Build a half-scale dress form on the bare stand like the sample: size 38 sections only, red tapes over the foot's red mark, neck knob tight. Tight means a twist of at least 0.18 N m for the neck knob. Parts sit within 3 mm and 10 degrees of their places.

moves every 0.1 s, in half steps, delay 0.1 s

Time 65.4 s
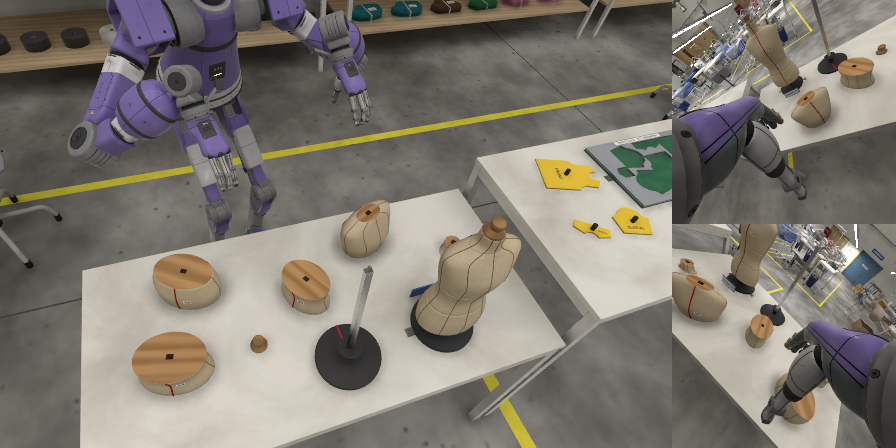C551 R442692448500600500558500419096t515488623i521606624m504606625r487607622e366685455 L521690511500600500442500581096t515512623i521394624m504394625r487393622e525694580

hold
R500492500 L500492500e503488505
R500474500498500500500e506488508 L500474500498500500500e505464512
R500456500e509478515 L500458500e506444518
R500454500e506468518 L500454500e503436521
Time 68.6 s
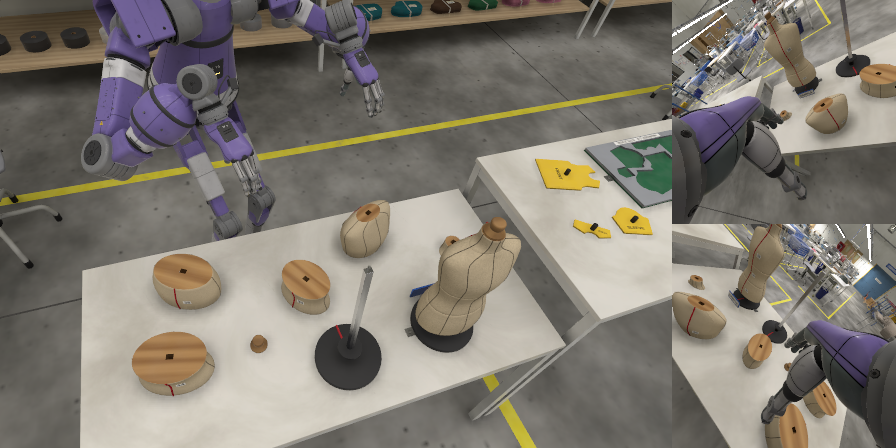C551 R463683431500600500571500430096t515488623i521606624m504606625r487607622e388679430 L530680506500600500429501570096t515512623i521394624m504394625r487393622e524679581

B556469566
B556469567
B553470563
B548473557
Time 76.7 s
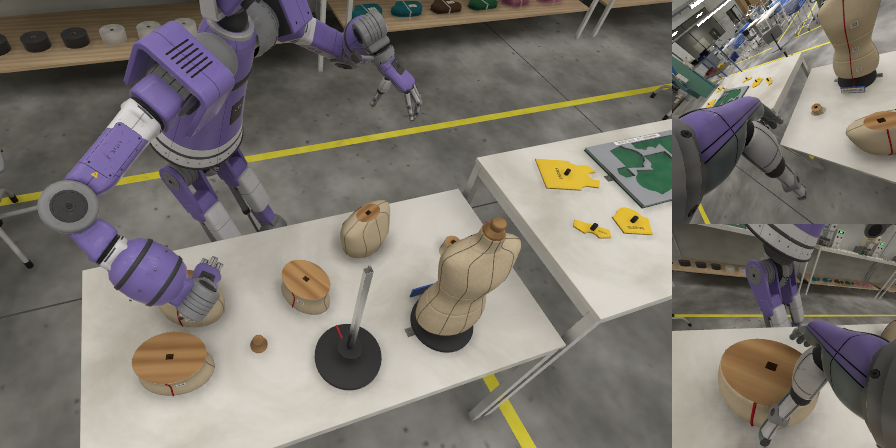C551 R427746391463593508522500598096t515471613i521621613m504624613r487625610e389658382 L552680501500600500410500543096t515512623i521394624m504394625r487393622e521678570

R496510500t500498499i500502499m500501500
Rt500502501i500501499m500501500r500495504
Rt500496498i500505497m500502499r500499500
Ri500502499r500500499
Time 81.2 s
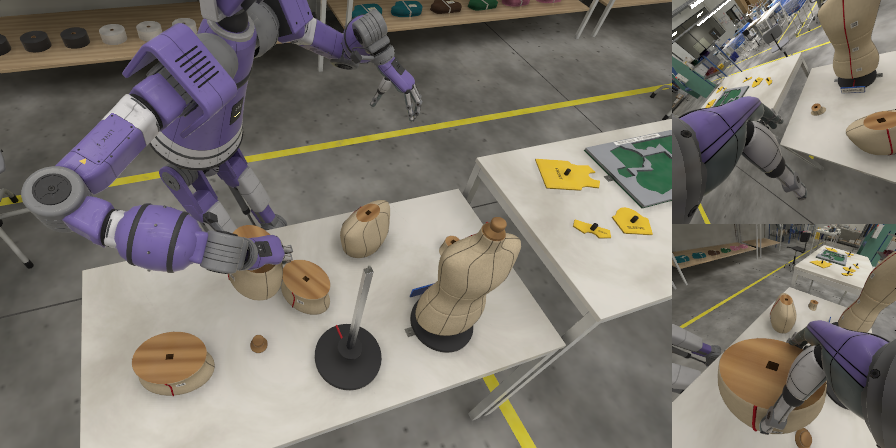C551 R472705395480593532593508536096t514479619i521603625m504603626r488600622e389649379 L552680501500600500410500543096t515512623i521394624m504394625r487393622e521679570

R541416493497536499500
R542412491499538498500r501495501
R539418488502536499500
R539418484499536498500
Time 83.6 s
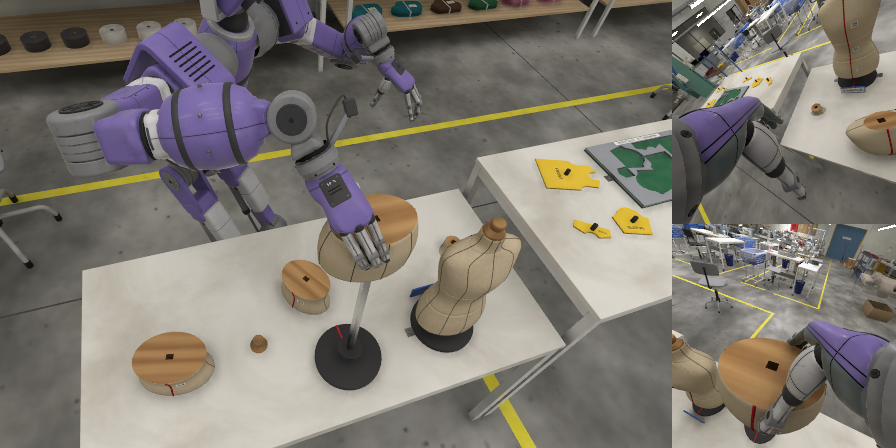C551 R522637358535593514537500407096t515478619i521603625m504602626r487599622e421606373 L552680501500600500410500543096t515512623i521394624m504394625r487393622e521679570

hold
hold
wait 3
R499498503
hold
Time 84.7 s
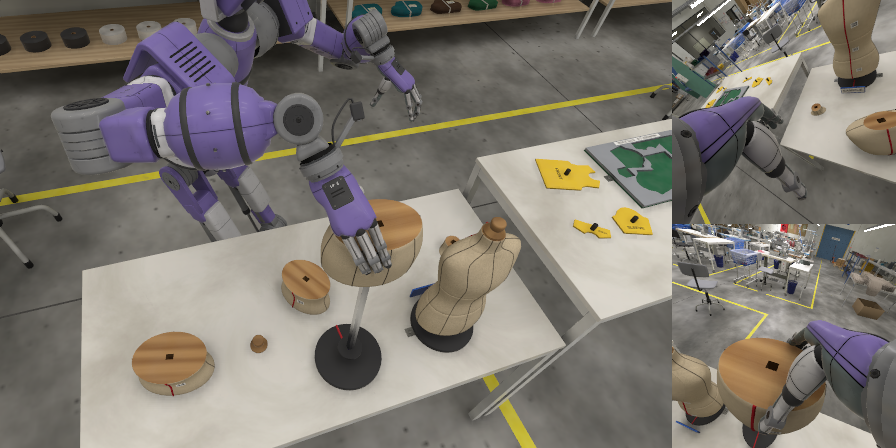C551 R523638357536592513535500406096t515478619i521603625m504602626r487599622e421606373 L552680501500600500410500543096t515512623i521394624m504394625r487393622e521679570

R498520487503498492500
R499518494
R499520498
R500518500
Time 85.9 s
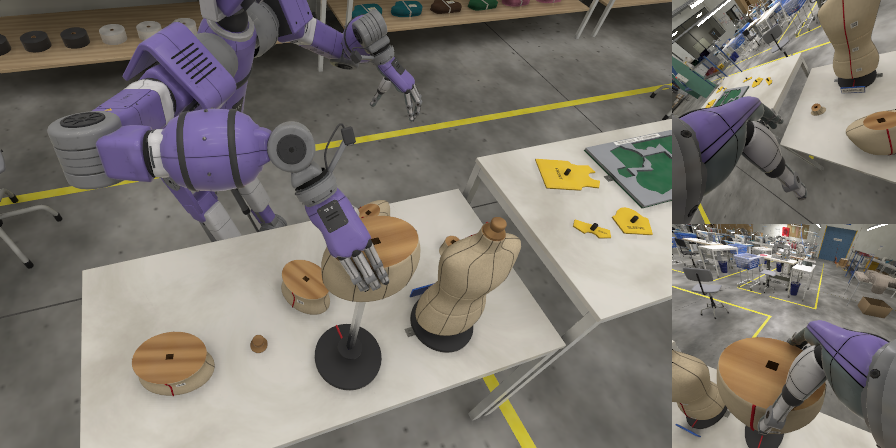C551 R522647355540591514536499407096t516478619i521603625m504602626r487599622e419611372 L552680501500600500410500543096t515512623i521394624m504394625r487393622e521679570

R501514502503500501500
Rt496519504r501495501
hold
hold
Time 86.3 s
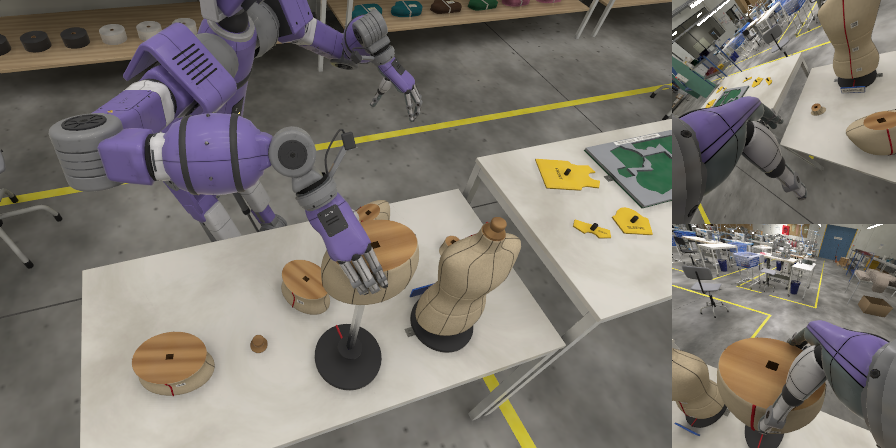C551 R523649355539591514536499407096t515479619i521603625m504603626r488600622e419612371 L552680501500600500410500543096t515512623i521394624m504394625r487393622e521679570

R500512500
R500528500
R498550501e497520495
R498564501e497528493
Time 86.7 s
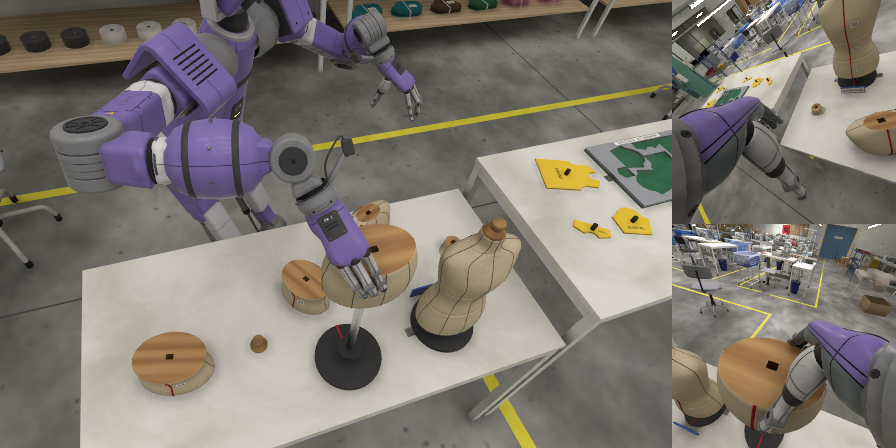C551 R523655355539591515536499407096t515479619i521603625m504603626r488600622e418614371 L552680501500600500410500543096t515512623i521394624m504394625r487393622e521679570

R500578500
R501584502
R499588503
R498588501
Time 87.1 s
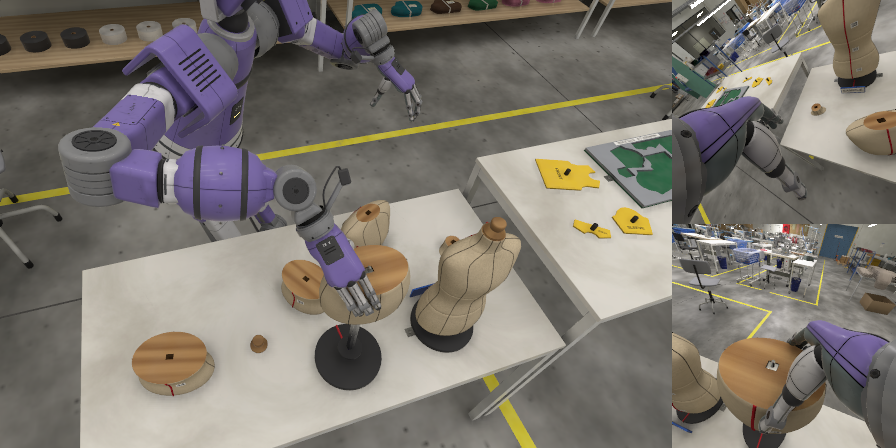C551 R523673355539591515536499407096t515479619i521603625m504603626r488600622e420619369 L552680501500600500410500543096t515512623i521394624m504394625r487393622e521679570

R498590501
R498588501
R498588501
R500590500
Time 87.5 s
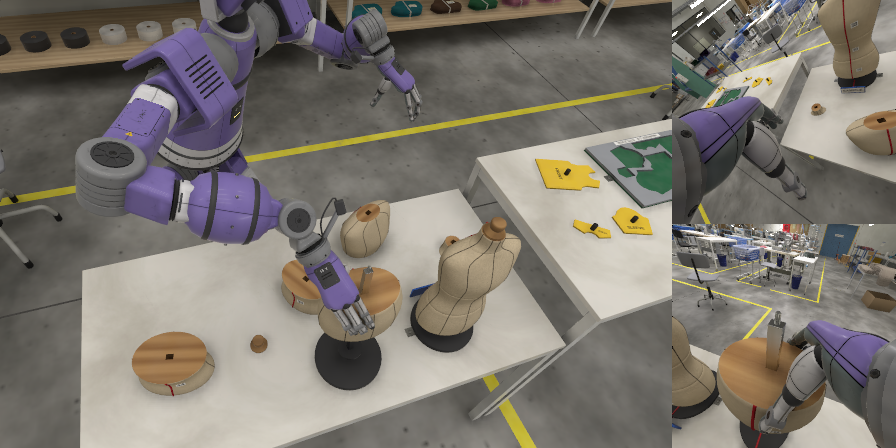C551 R523692355539591515536499407096t515479619i521603625m504603626r488600622e424623368 L552680501500600500410500543096t515512623i521394624m504394625r487393622e521679570

R501590502
R499588503
R498588501e542520500
R498586501e547518502
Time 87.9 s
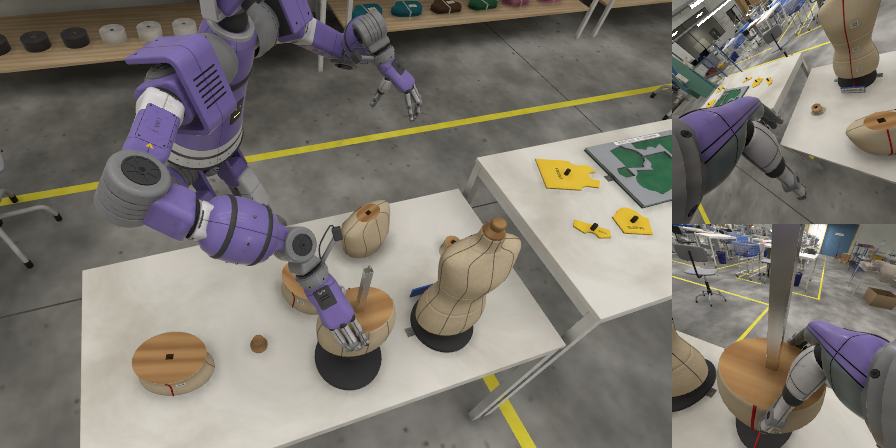C551 R523714355539591515536500407096t515479619i521603625m504603626r488600622e432628368 L552680501500600500410500543096t515512623i521394624m504394625r487393622e521679570

R499578503e541524502
R499570503e542526504
R499558503
R499546503
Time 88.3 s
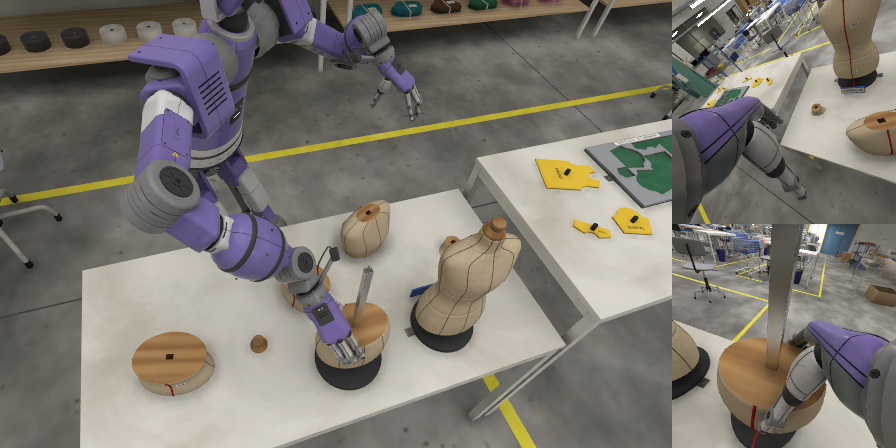C551 R523728355539591515536500407096t515479619i521603625m504603626r488600622e440633369 L552680501500600500410500543096t515512623i521394624m504394625r487393622e521679570

R499532503
R499520503
R499510503
hold
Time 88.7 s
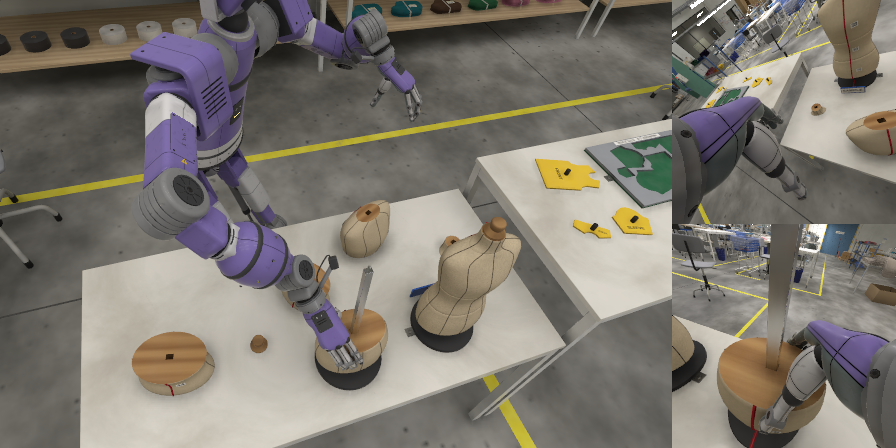C551 R523732355539591515536499407096t515479619i521603625m504603626r488600622e442637369 L552680501500600500410500543096t515512623i521394624m504394625r487393622e521679570

hold
hold
R500498500
hold
hold
hold
Ri499475504r500495501
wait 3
R500500500t502515505i499483504m500489501r501497501
R498502501t499504501i500495501m500497500r500499500
R499502503t500499500i500501500m500501500r500501500
Rt499499499m500502500r500502500
R497502504t499499499i499500500m500503499r500503500
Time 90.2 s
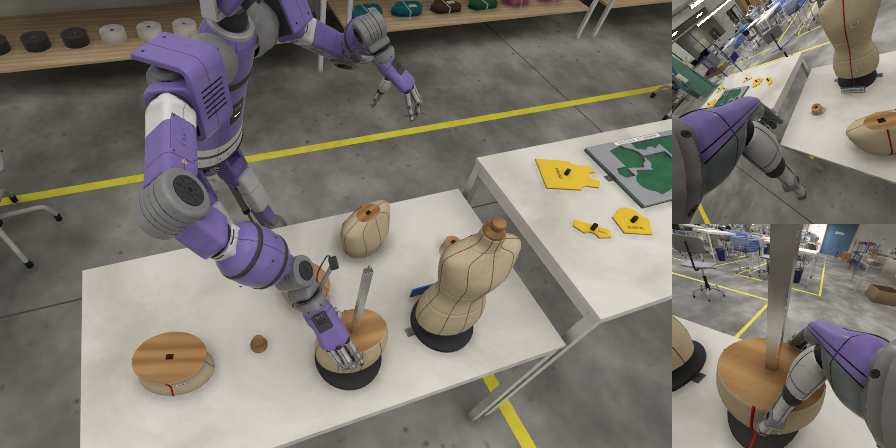C551 R523732355539591515536499407096t516476618i521606624m504604626r488600622e442637369 L552680501500600500410500543096t515512623i521394624m504394625r487393622e521679570

Rt499499499i499500500m500503499r500503500
Rt499496497i500509495m500509495r500509497
Rt499492493i500517489m500514491r500518490
Rt499489490i500517485m500515490r500519489
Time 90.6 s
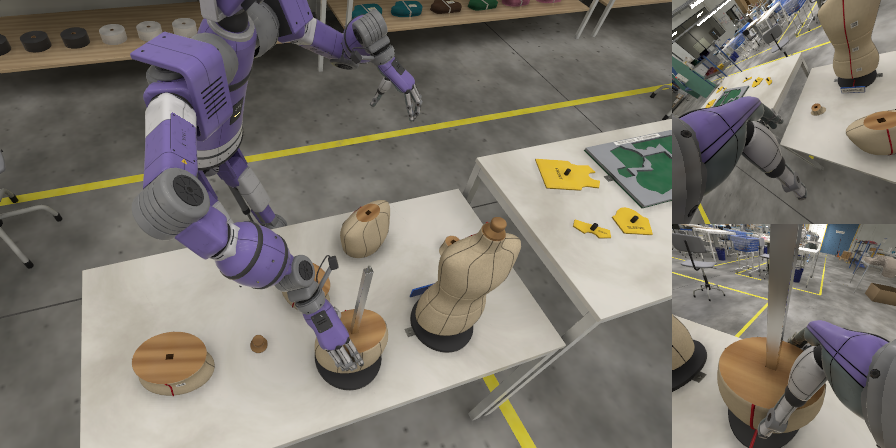C551 R522732356539591515536500407096t515473616i521611622m504610623r488607621e441637369 L552680501500600500410500543096t515512623i521394624m504394625r487393622e521679570

Rt500493492i500514487m500510492r500513491
Ri500506494m500509494r500508494
Rt501500499r500505496
Rr500504497
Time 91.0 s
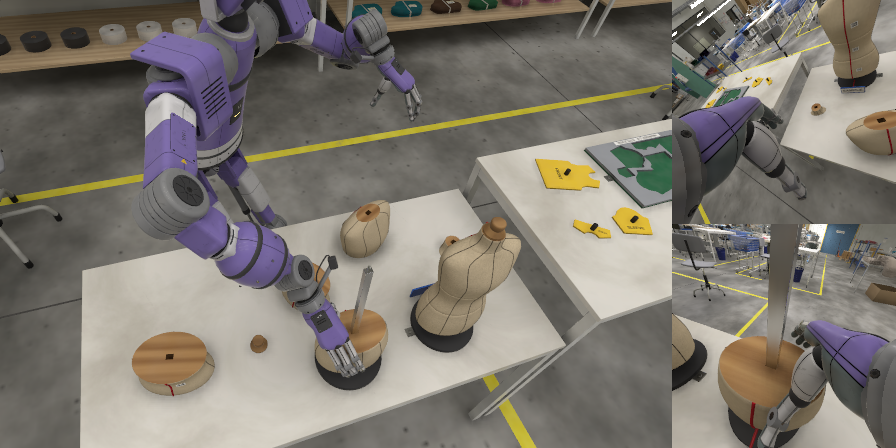C551 R522732356539591515536500407096t515464606i521627609m504624613r487624610e441637369 L552680501500600500410500543096t515512623i521394624m504394625r487393622e521679570

Ri500499501m500501499
hold
R500498500
hold
R499498498
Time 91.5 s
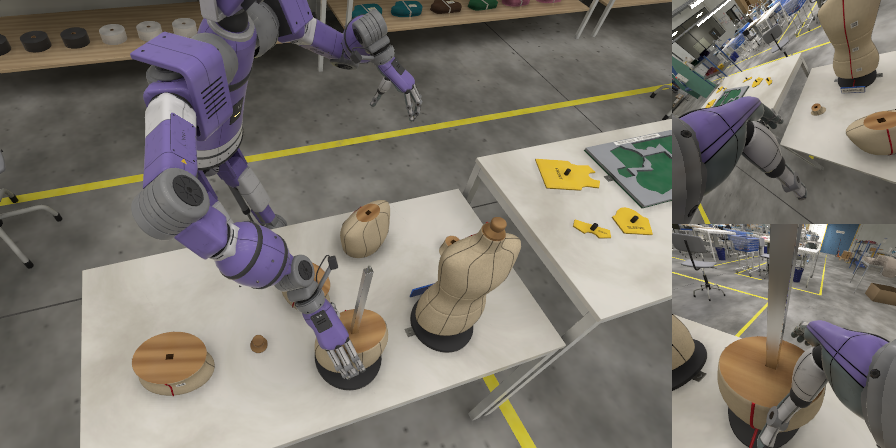C551 R522732356539591515536500407096t515465607i521626610m504627612r487627608e441637369 L552680501500600500410500543096t515512623i521394624m504394625r487393622e521679570

R497496499t500501502
R495484498t500502503
R489472496
R482460495
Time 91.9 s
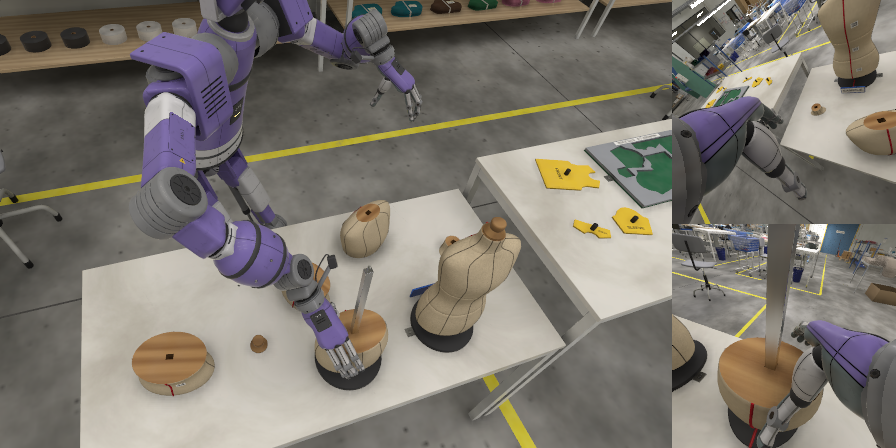C551 R521730355539591515536500407096t515466609i521626610m504627612r487627608e439635369 L552680501500600500410500543096t515512623i521394624m504394625r487393622e521679570

R480454494
R481458493
R487470495500500500500
R494484496
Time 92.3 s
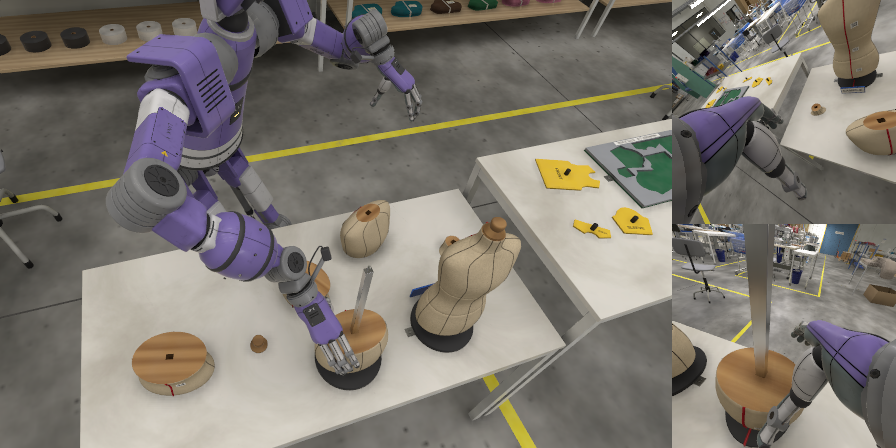C551 R517721354540591515536500407096t515467610i521626610m504627612r487627608e431630368 L552680501500600500410500543096t515512623i521394624m504394625r487393622e521679570

hold
R500500500
hold
B499499499
B496495493
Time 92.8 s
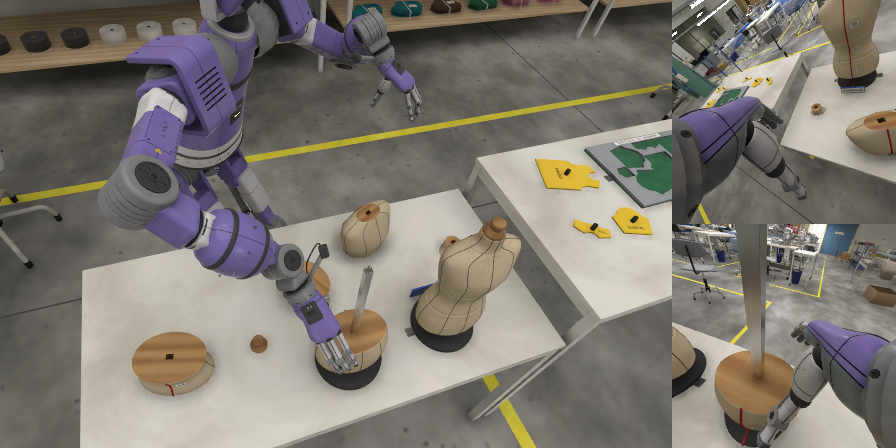C551 R517720354539591515536500407096t515467610i521626610m504627612r487627608e431629368 L552680501500600500410500543096t515512623i521394624m504394625r487393622e521679570

B491489483
B484481473
B478475464
B473471457
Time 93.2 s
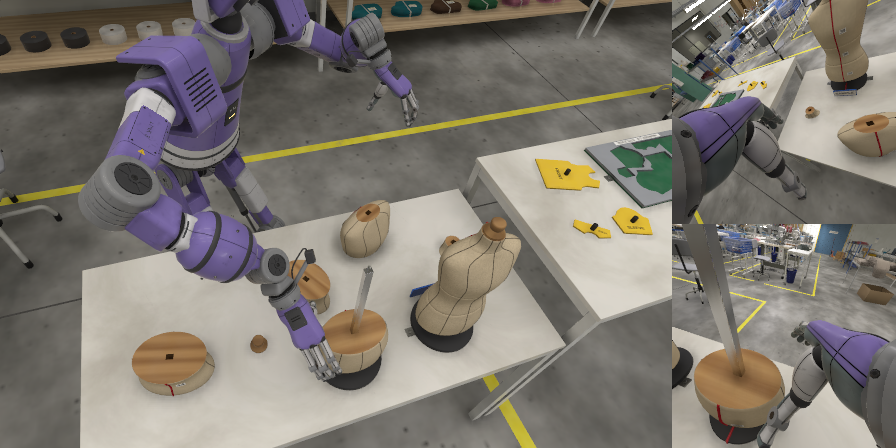C551 R502720346540591512530500405096t515467610i521626610m504627612r487627608e413629365 L546680492500600500413500549096t515512623i521394624m504394625r487393622e518679560

B472469454
B472469454
B475471458
B478475463
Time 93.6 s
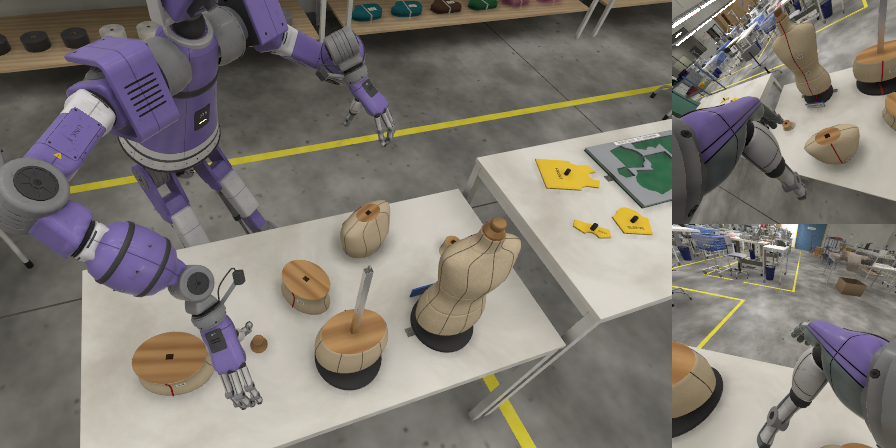C551 R464720332542591507517500401096t515467610i521626610m504627612r487627608e379629363 L527680470500600500420500560096t515512623i521394624m504394625r487393622e509679542

B483480470
B489488481
B495495492
hold
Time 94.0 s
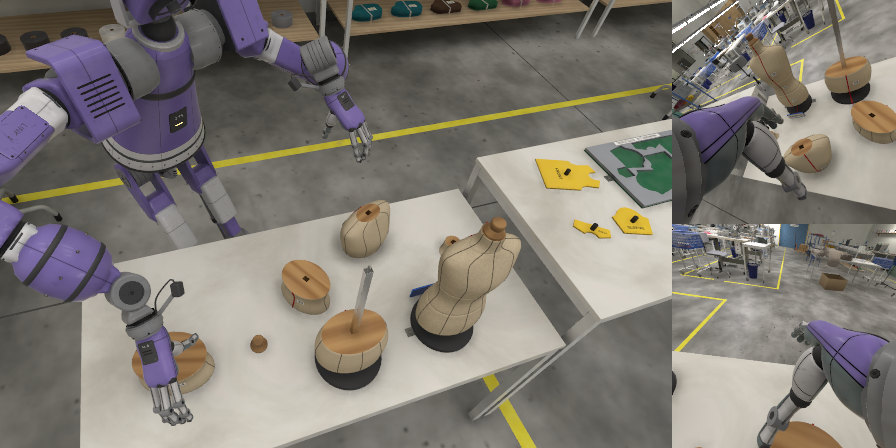C551 R442720327542590504510500400096t515467610i521626610m504627612r487627608e363629364 L515680460501600500425500566096t515512623i521394624m504394625r487393622e504679534

hold
hold
hold
hold
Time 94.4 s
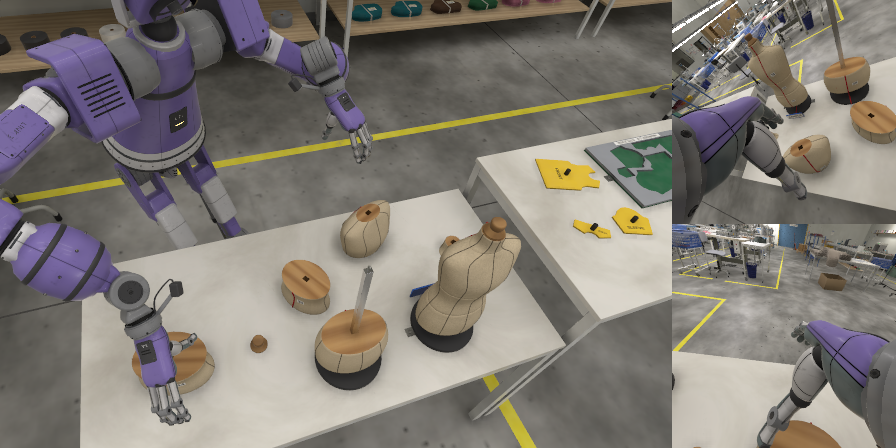C551 R443720327542591504510500400096t515467610i521626610m504627612r487627608e364629364 L516680460500600500425500566096t515512623i521394624m504394625r487393622e505679535

hold
hold
Lt500501500i500498500
Lt500507497i500492496m500495498r500498499
Lt498514492i500483490m500489493r500491495
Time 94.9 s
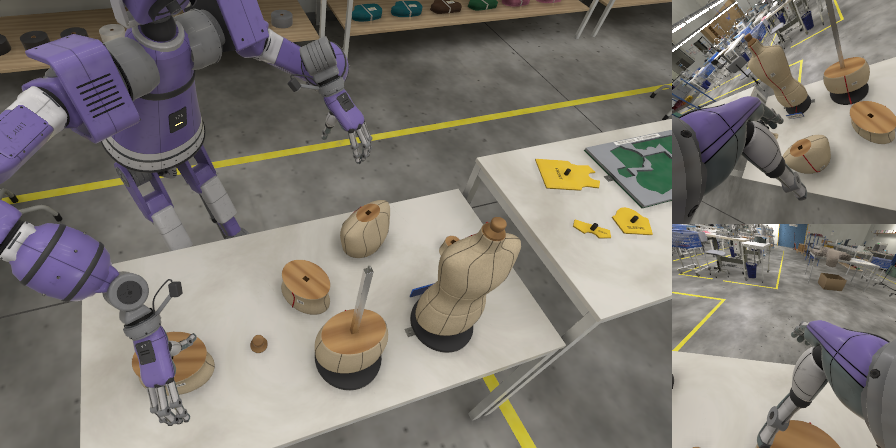C551 R443720327542591504510500400096t515467610i521626610m504627612r487627608e363629364 L516680460500600500425500566096t515513623i521393624m504393625r487393621e505679535

Lt500520488i500479485m500480487r500487492
Lt501518487i500482487m500481486r500480485
Lt500511490i500490490
Lt500505494i500495494m500494494r500491492
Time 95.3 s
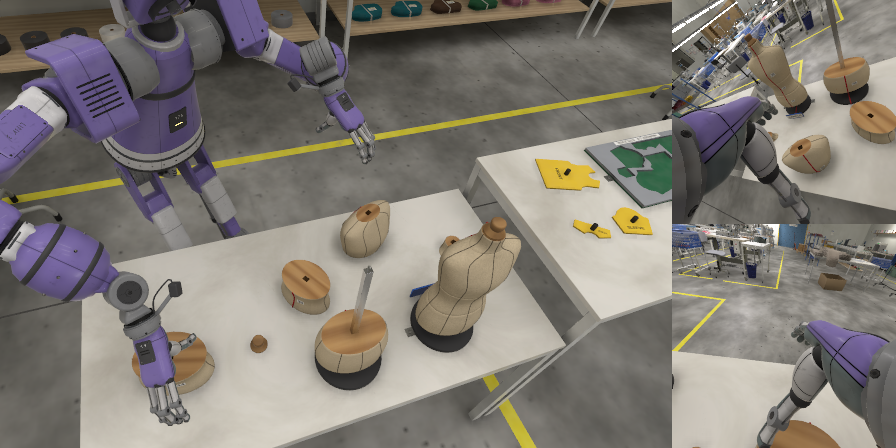C551 R443720327542591504510500400096t515467610i521626610m504627612r487627608e363629364 L516680460500600500425500566096t515535609i521372610m504372611r487374608e505679535

Lr500495496
hold
L498510491497496503500t500495504i500505504m500505504r500504504e500498503
L495530473492490507500t500495505e500496506
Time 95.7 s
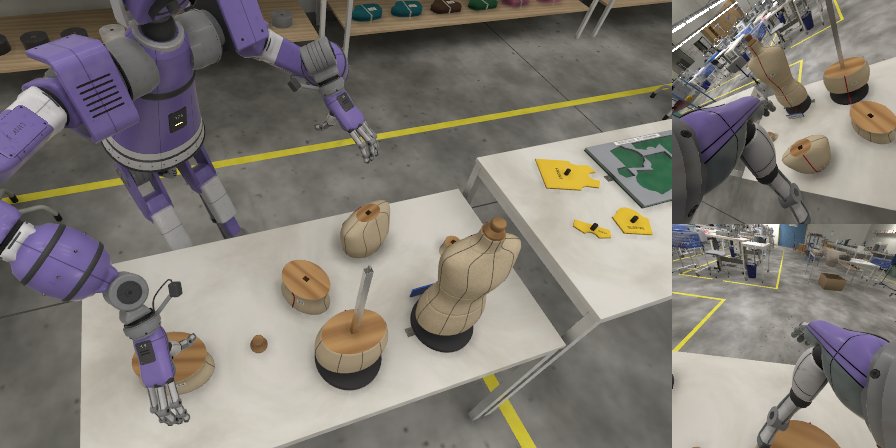C551 R443720327542591504510500400096t515467610i521626610m504627612r487627608e363629364 L516682458499600498423500564096t515534608i521373609m504372610r487371607e505678535

L491548457489482509500e498500501
L488564447485474510500t500497503i500503503m500503503r500503503e488524486
L484568442482472510500t500499501i500499500m500499500
L479570443482470510500t500494503i500504502m500503501
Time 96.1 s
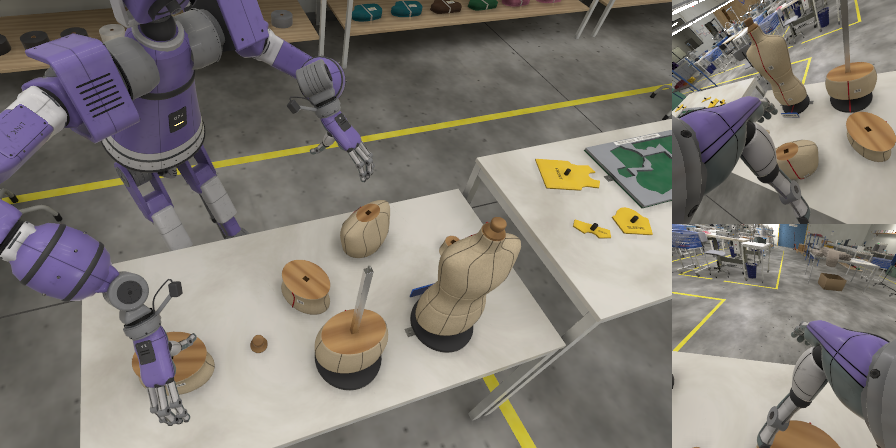C551 R443720327542591504510500400096t515467610i521626610m504627612r487627608e363629364 L513695447492599487413500549096t515530612i521376612m504375613r487376611e502683532

L479564449482468510500t500499500i500501500m500501500r500501500
L476560455484466509500t500496503i500505503m500503502
L476554460484466506500t500503499i500499500m500500501
L474548464487466503500t500499500i500500501
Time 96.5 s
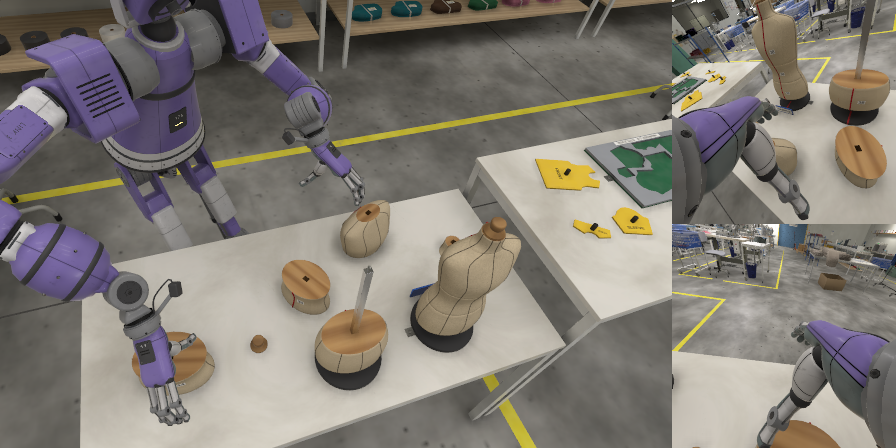C551 R443720327542591504510500400096t515467610i521626610m504627612r487627608e363629364 L508706438491596475404499529096t515527614i521379614m504377614r487376611e493694524

L475544469487466503500t500493504i500504502m500502501
L475538471489464502500t500501499i500499500m500499500e443540465
L472536474487464501500m500499500e441538464
L469532474489466499500
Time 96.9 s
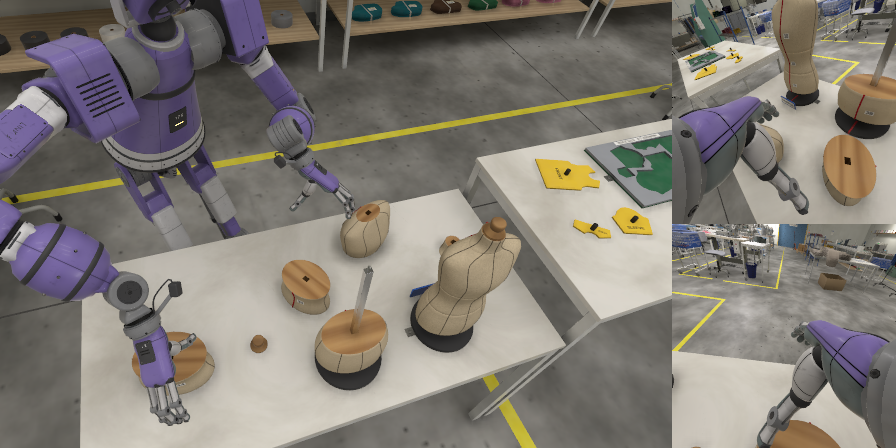C551 R443719327542591504510499400096t515467610i521626610m504627612r487627608e363629364 L503714431497593464400498503096t515527614i521378614m504377614r487376610e481703517

L470530475492464499500i500499499
L472522477490464498500
L469522477490464498500
L469520477492466497500
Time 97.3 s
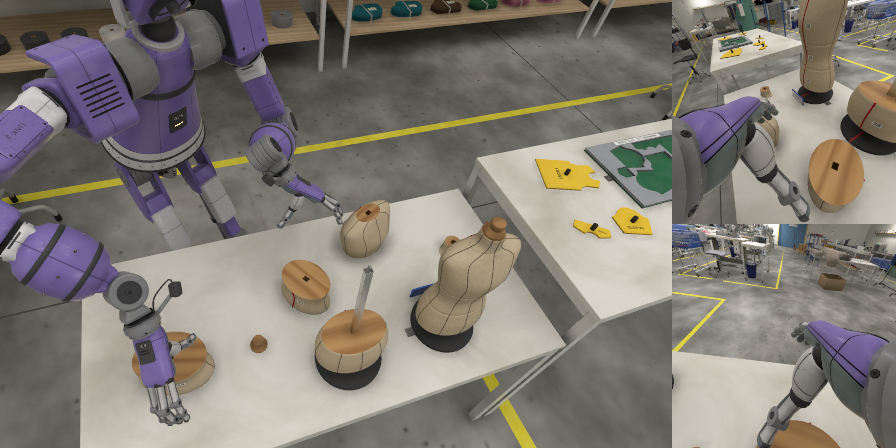C551 R443720327542591504510500400096t515467610i521626610m504627612r487627608e363629364 L497720425509591458403498477096t515529613i521377613m504376614r487376610e470708508

L469520477492464497500
L469520477492464497500e456506456
L470520475490464495500e458502455
L472520474492464494500e463498452
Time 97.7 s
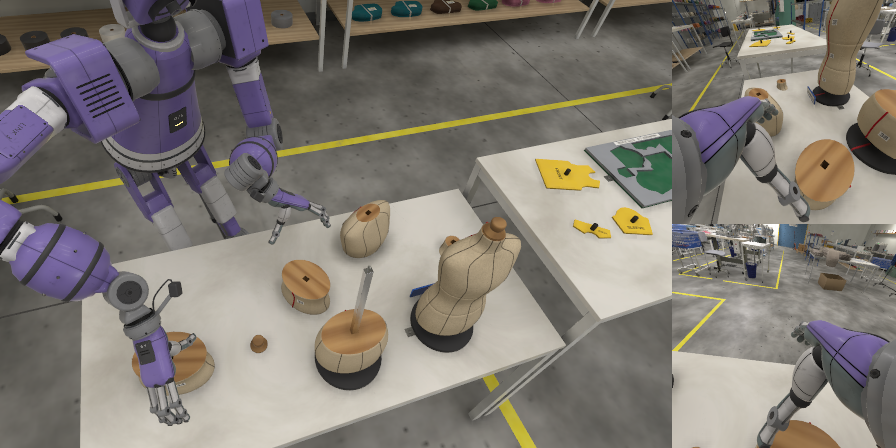C551 R443720327542591504510500400096t515467610i521626610m504627612r487627608e363629364 L491724420523587457413499452096t515529613i521377613m504376614r487376610e460710499

L472522474493464495500e475494450
L476522473495466494500e485488449
L483524475495468494500e489486451
L489528475495472494500e487486455
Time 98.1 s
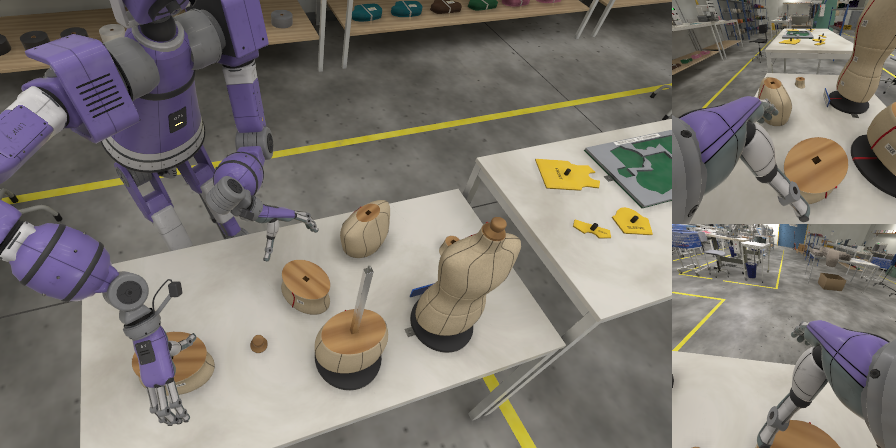C551 R443720327542591504510500400096t515467610i521626610m504627612r487627608e363629364 L487730414539584461430500429096t515529613i521377613m504376614r487376610e456707488

L497530479496478495500e492488464
L503530479497484497500e503488470
L507524486499490498500e510492481
hold
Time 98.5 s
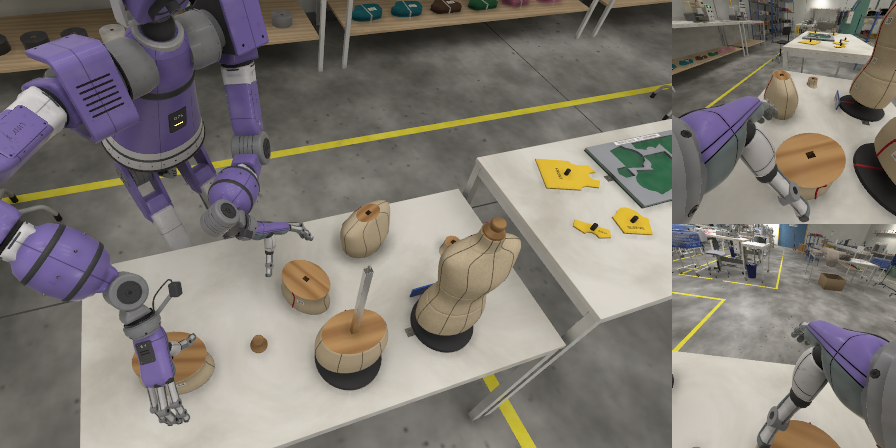C551 R443720327542591504510500400096t515467610i521626610m504627612r487627608e363629364 L487735411545582464438500422096t515529613i521377613m504376614r487376610e456705481

L502502499
hold
hold
L506514495t500497502i500505504m500506504r500504504e511496498
L514528488e522492491
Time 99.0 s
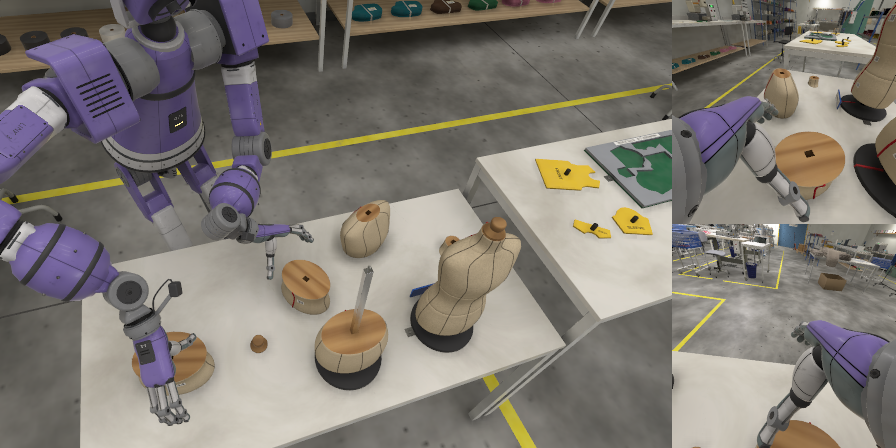C551 R443720327542591504510500400096t515467610i521626610m504627612r487627608e363629364 L488736410545582464438500422096t515529613i521378614m504377615r487377611e457705480

L519536486t500497502r500505504e525488489
L521538484t500498501e523488487
L518532487t500498501e522486486
L516528488t500501500i500502501e521488487
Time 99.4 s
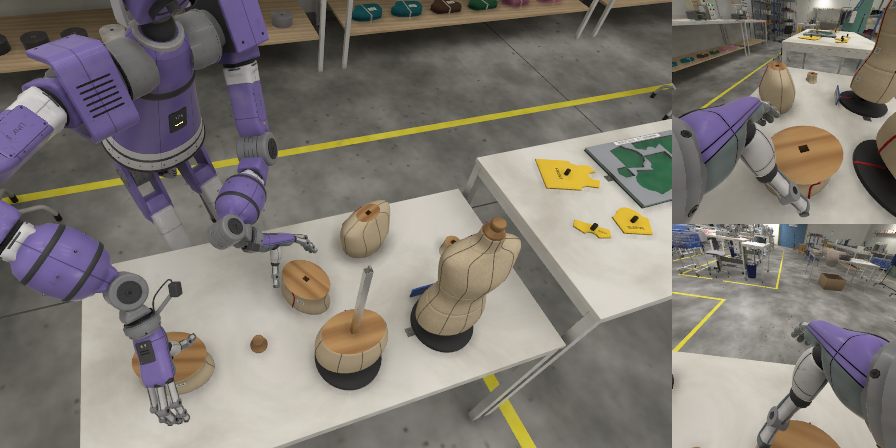C551 R443720327542591504510500400096t515467610i521626610m504627612r487627608e363629364 L491743407545582465438500422096t515525615i521382617m504382618r488382615e462702477

L512522489t500497502i500504502m500502501e516488488
L509518492t500499500i500501500m500500501e512492492
L505508496t500499501i500499500m500499500e507494496
Li500498499
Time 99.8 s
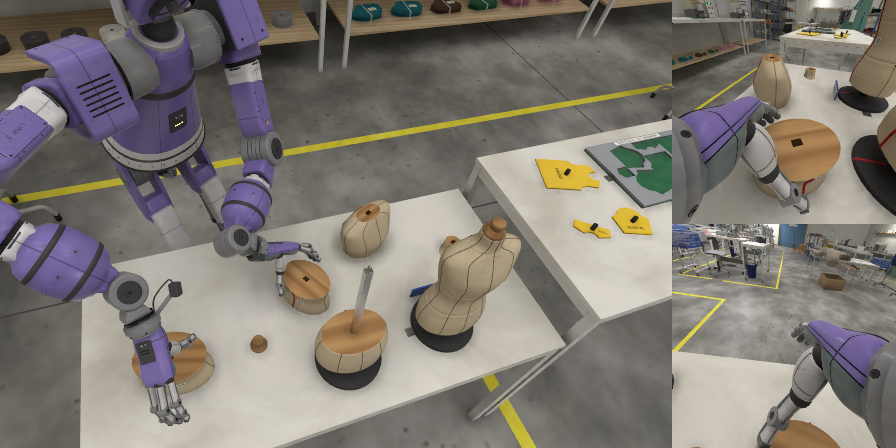C551 R443720327542591504510500400096t515467610i521626610m504627612r487627608e363629364 L494748405545582464438500422096t515523616i521385618m504383619r488382615e464700475

hold
hold
Lt500498501i500503502m500504502r500504502
Lt500494503i500505503m500506503r500506503
Li500505503m500506503r500505503
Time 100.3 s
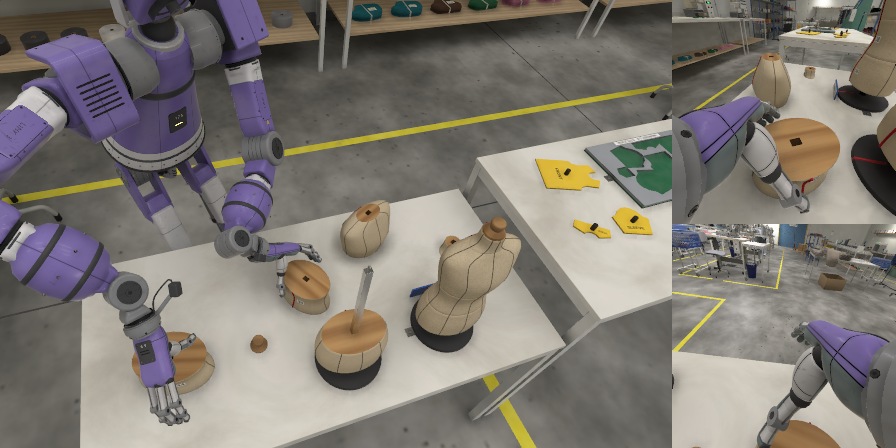C551 R443720327542591504510500400096t515467610i521626610m504627612r487627608e363629364 L494748405545582464438500422096t515523617i521384618m504384619r488384616e464700475

Li500505503m500505503r500504503
Li500504503m500504503r500504503
Li500504503m500504503r500505503
Lt500499501i500506503m500505502r500506502
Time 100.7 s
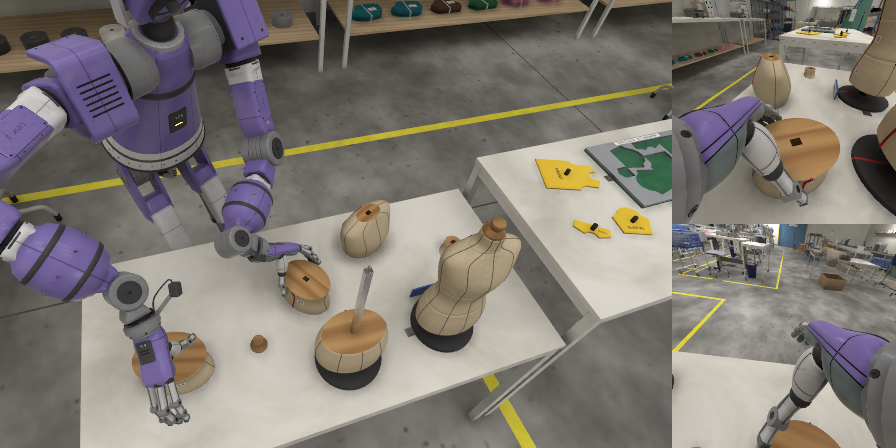C551 R443720327542591504510500400096t515467610i521626610m504627612r487627608e363629364 L494748405545582464438500422096t515518620i521390622m504390623r488389620e464700475

Lt500496503i500507503m500505502r500506501
Lt500495503i500502501m500505501r500505501
Lt500494502m500504500r500506500
Lt500497501m500504500r500506500
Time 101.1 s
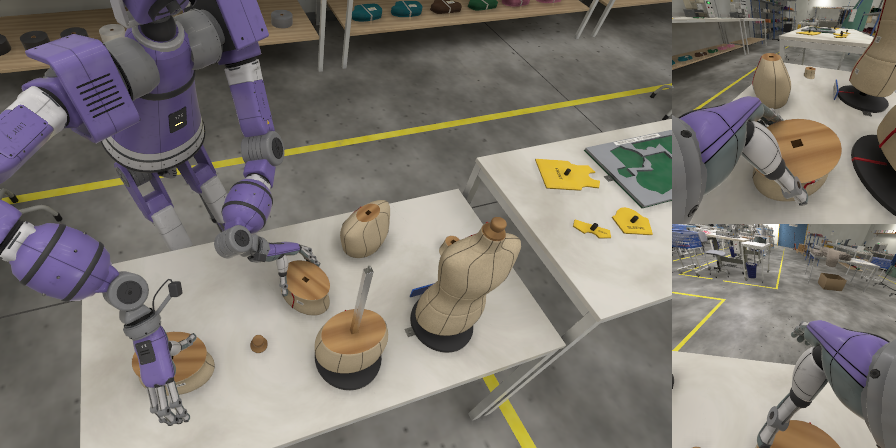C551 R443720327542591504510500400096t515467610i521626610m504627612r487627608e363629364 L494747405545582464438500422096t515517621i521393624m504396626r488396622e464700475

Lm500505500
Lm500505500r500505500
Lm500505500r500506500
Lm500505500
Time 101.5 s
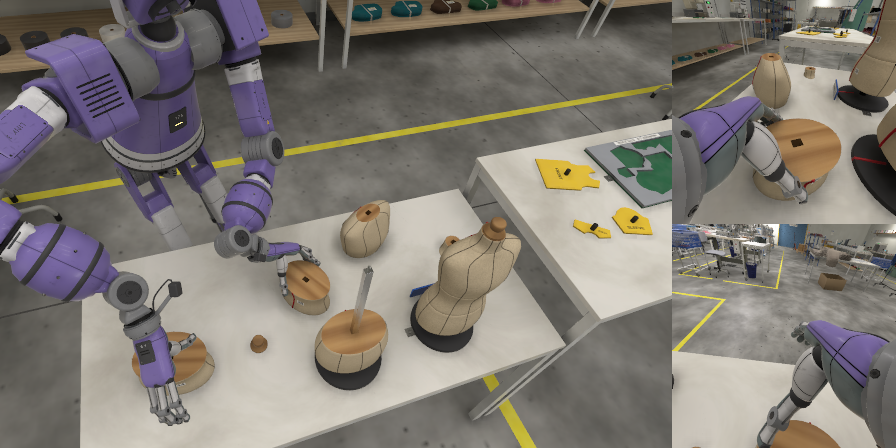C551 R443720327542591504510500400096t515467610i521626610m504627612r487627608e363629364 L494748405545582464438500422096t515516621i521392623m504402625r488404621e464700475

Lm500505500r500506500
Lt500491503i500505502m500501500r500497500
Lt500477505i500513504m500505500
Lt501464505i499519505m500509500
Lt501461505i499521505m500511500
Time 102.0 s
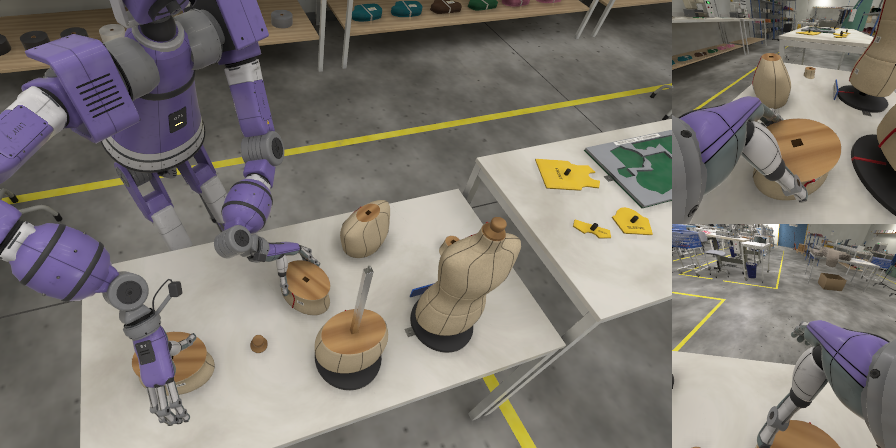C551 R443720327542591504510500400096t515467610i521626610m504627612r487627608e363629364 L494747405545582464438500422096t515512623i522394624m504403625r488404621e464700475

Lt501460504i499525505m500516499r500501500
Lr500504500
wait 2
L502480499e514496501
L502454499500502500500e533490501
L503428500499508498500e542488508
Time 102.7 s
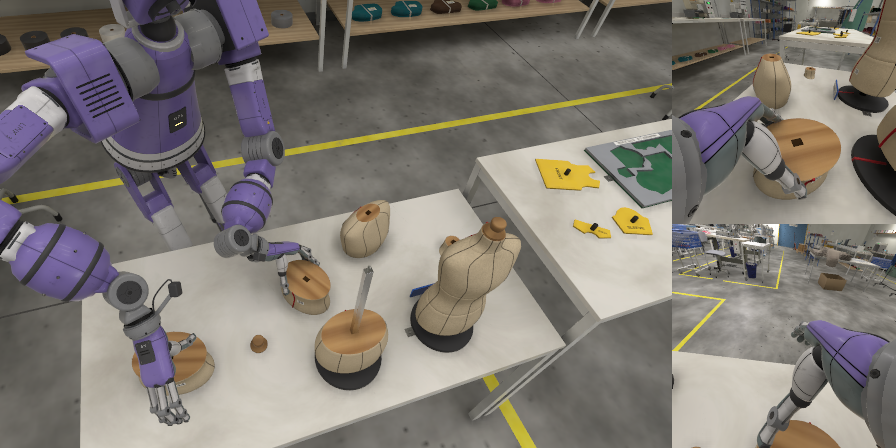C551 R443720327542591504510500400096t515467610i521626610m504627612r487627608e363629364 L494745405545582464438500422096t515512623i521395624m503403625r488407621e468699475

L505414503500514500500e514506522
L515402508500524500500e499518538
L525404516499530498500e510518545
L533408519497534497500
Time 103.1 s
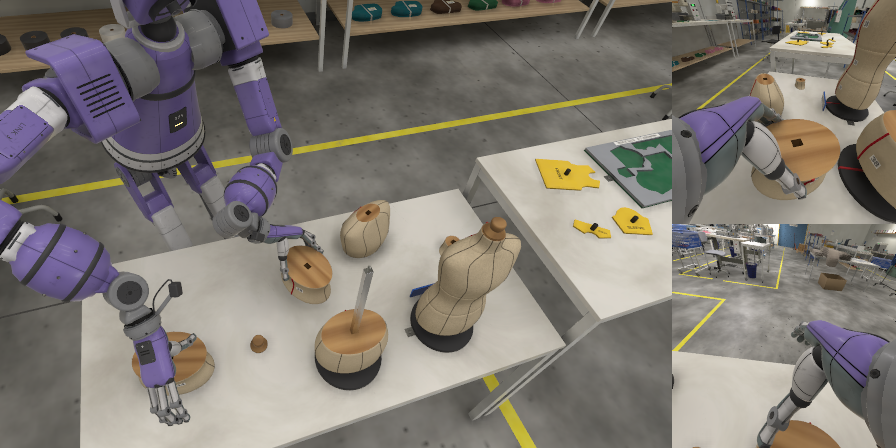C551 R443719327542591504510500400096t515467610i521626610m504627612r487627608e363629364 L496726407539582458427500431096t515512623i521395624m503403625r488407621e471701482

L534420521497536497500
L536424519497538497500
L534432521499536498500
L537432521499536498500e559478546
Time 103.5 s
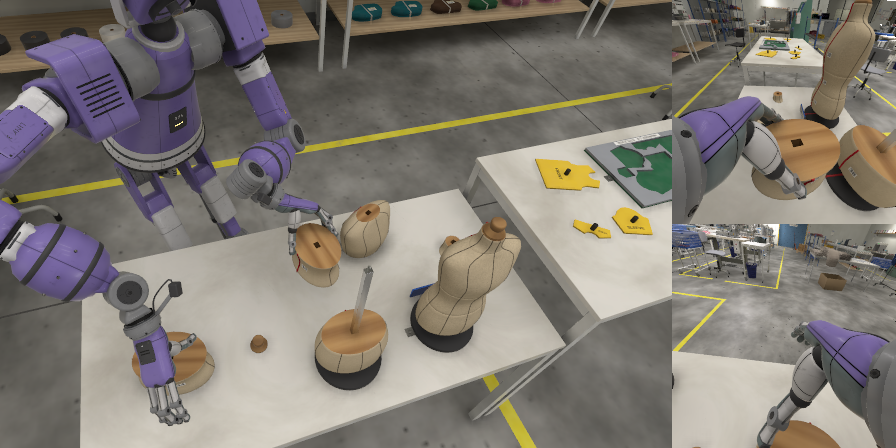C551 R443720327542591504510500400096t515467610i521626610m504627612r487627608e363629364 L502709410527581448411500453096t515512623i521395624m503403625r488407621e482699492

L537434521499536498500e558474548
L535432522499536498500e555470547
L535428522499538498500e552468547
L535426522500538500500e550464544
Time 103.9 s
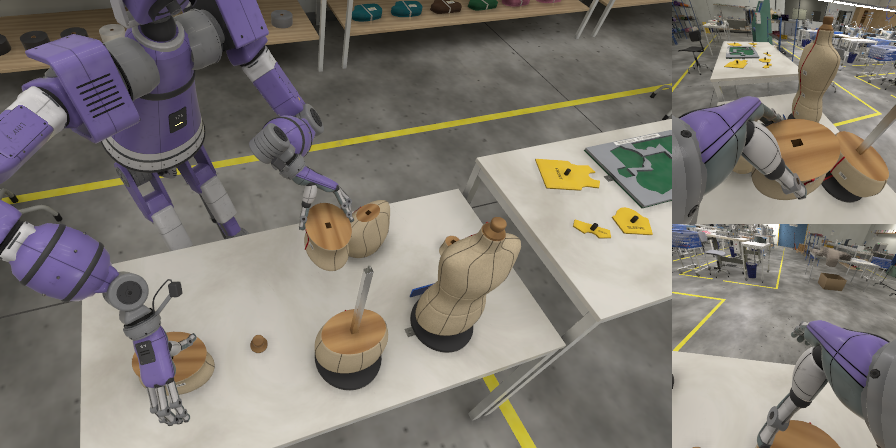C551 R443720327542591504510500400096t515467610i521626610m504627612r487627608e363629364 L511692415511580441401501483096t515512623i521395624m503403625r488407621e495693503

L537424521500536500500e557452543
L538420522500536500500e557444543
L540416524500536500500e551444540
L540410524500536500500t501462504i498524504m502516499e543442534
